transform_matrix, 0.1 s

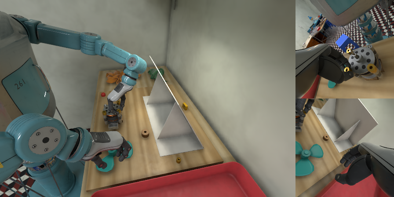R 429 -307 167, 0 0 -100, 92 39 0, 32, tips 15 23 124, 24 70 125, 6 70 126. L 451 -32 114, 1 0 -100, 86 51 0, 11, tips 18 -33 124, 24 -59 125, 6 -59 126. Base. Camera 482 -544 547, 16 79 -60, 98 -20 1
right matrix: -0.390 0.921 0.005 0.429 0.921 0.390 -0.001 -0.307 -0.003 0.004 -1.000 0.167; gripper: 0.032; thumb: 0.015 0.023 0.124; index: 0.024 0.070 0.125; middle: 0.006 0.070 0.126
left matrix: -0.507 0.862 0.007 0.451 0.862 0.507 -0.002 -0.032 -0.005 0.005 -1.000 0.114; gripper: 0.011; thumb: 0.018 -0.033 0.124; index: 0.024 -0.059 0.125; middle: 0.006 -0.059 0.126
base: 0.000 0.000 0.000

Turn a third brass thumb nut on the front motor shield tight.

right matrix: -0.390 0.921 0.004 0.429 0.921 0.390 -0.001 -0.308 -0.002 0.004 -1.000 0.166; thumb: 0.015 0.024 0.124
left matrix: -0.565 0.825 0.003 0.452 0.825 0.565 0.003 -0.033 0.001 0.004 -1.000 0.114; gripper: 0.014; thumb: 0.018 -0.031 0.124; index: 0.024 -0.061 0.125; middle: 0.006 -0.062 0.126
